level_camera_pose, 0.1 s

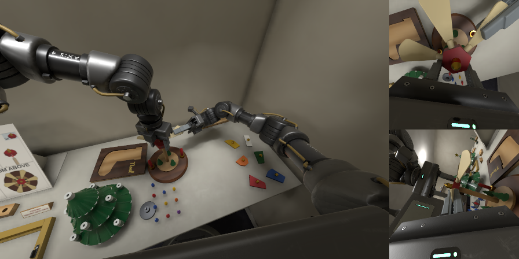R -81 421 372, -80 -9 -59, -36 86 36, 2. L -137 422 302, 0 100 0, 96 0 -28, 51. Base. Camera 606, 0 74 68, 100 0 0
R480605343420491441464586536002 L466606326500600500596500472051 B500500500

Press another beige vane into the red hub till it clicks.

R480605343420491441464586536018 L466606325500600500596500472042
